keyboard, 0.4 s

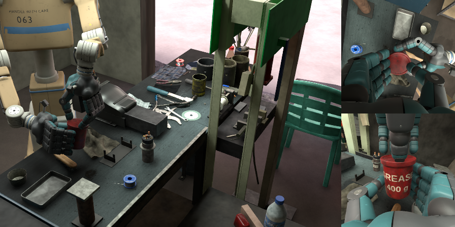R -366 939 1303, 94 16 -30, -27 -20 -94, 69, tips 0 -49 180, 43 46 183, 14 46 183, -14 46 183, -43 46 183. L -340 847 1314, -18 97 -17, -95 -13 28, 46, tips 0 38 180, 43 -34 183, 14 -34 183, -14 -34 183, -43 -34 183. Camera 1094, 1 53 85, 100 -2 0

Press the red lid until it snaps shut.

R> x15 L> d4 r24 w4 x1 thumb 0 -2 -1
